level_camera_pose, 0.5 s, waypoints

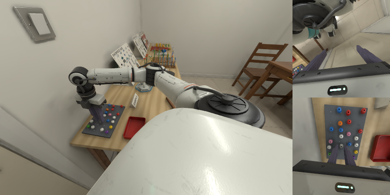R -258 443 352, 0 100 -1, 97 0 -26, 24. L -251 196 -269, 0 100 0, -50 0 -87, 128. Base. Head -60 39. Camera 486, 0 64 77, 100 0 0
R436611338500600499597500474024 L437549183500600500450500413128 B500500500 E500500

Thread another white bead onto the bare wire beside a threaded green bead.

R435614338500600499592500461024
